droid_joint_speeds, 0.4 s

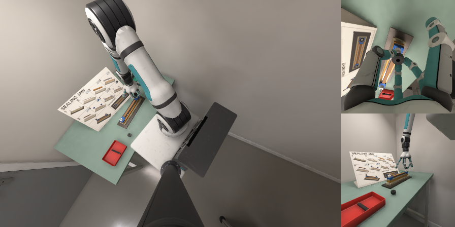R joints 11 39 119 0 22 -169, 495 -84 112, 0 0 -100, -93 37 0, 23, tips 0 -19 146, 89 -29 145, 12 16 146, -11 16 146, -92 -30 144. Torso joints 857. Base. Camera -24 141 927, 21 -29 -93, -81 -59 0

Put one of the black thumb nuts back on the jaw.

[0.00, 0.06, -0.02, 0.00, -0.03, 0.00, 0.95, 0.000, 0.000, 0.000, 0.000, 0.000, 0.000, 0.000, 0.000, 0.000, 0.000, 0.000, 0.000, 0.000, 0.000, 0.000, 0.000, 0.000, 0.000, 0.000]
